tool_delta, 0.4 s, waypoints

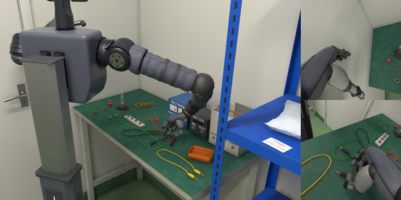R 110 731 1243, -12 96 -26, -90 1 44, 10, tips 18 29 106, 18 65 108, 7 43 74, -10 41 65, -22 39 59. L -424 382 1673, 0 100 0, -29 0 -96, 96, tips 15 12 123, 21 -106 124, 4 -106 125, -13 -107 122, -28 -104 102. Base. Camera 785, 0 39 92, 100 0 0

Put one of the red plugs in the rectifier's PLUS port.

R506500479500500500501t500500500i500500500m500500500r500499500l500500500 L500500500 B500500500
